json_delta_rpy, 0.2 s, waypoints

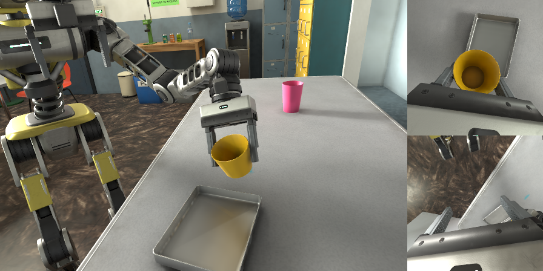R 397 74 1043, 0 0 -100, 0 100 0, 110. L 641 283 843, 47 -27 -84, -77 -59 -24, 75. Camera 1009 -10 1122, -77 47 -42, 55 83 -8

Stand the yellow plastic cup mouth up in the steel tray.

{"left": {"position": {"x": 16.2, "y": -33.7, "z": -4.5}, "rotation": {"roll": -6.9, "pitch": -0.8, "yaw": 6.6}, "grip": 0.67}}
